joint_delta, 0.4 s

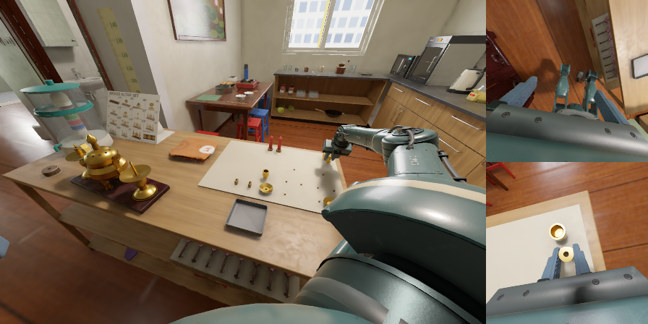R joints 77 80 -105 40 -77 43 16, 378 -816 49, 28 -38 -88, -81 -59 0, 23. L joints 107 43 -65 118 -59 115 -94, 314 160 355, 0 0 -100, 0 -100 0, 110. Torso joints 335. Base. Head -37 36. Camera 99 -53 518, 65 -49 -59, -60 -80 0

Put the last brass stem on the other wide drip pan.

R598577533721304588639494 E501500
